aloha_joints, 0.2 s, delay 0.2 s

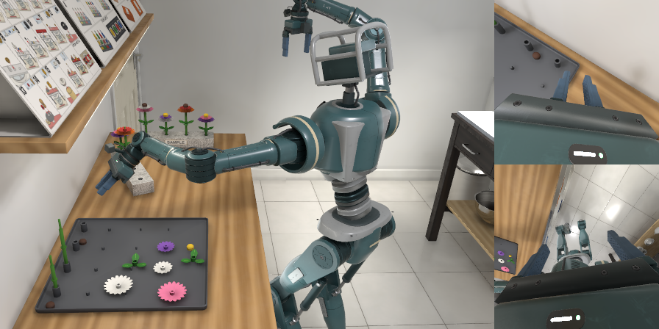R joints 160 15 -131 67 -26 108 -143, 395 -132 485, 0 0 -100, 0 -100 0, 110. L joints 87 81 -94 83 -135 74 84, 463 685 121, 22 68 -70, 96 -30 1, 26. Torso joints 387. Base. Camera -841 1236 899, 66 -61 -45, -66 -75 4
[1.526, 1.411, -1.635, 1.443, -2.365, 1.298, 1.465, 0.23, 2.789, 0.260, -2.286, 1.172, -0.454, 1.886, -2.493, 1.00, 0.387, 0.000, 0.000, 0.000]

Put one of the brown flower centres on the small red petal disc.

[1.431, 1.476, -1.659, 1.332, -2.357, 1.256, 1.590, 0.23, 2.789, 0.259, -2.286, 1.173, -0.454, 1.886, -2.493, 1.00, 0.387, 0.000, 0.000, 0.000]
